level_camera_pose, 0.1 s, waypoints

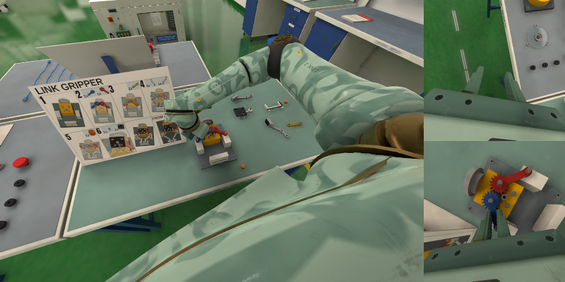R -46 466 340, 20 94 29, 83 0 -55, 12. L -623 299 -196, -45 89 6, 11 -1 99, 44. Base. Camera 529, 0 83 56, 100 0 0
R489616335520594529583500445012 L344575201455589506511499599044 B500500500

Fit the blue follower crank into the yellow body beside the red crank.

R489617335519594529584500446018
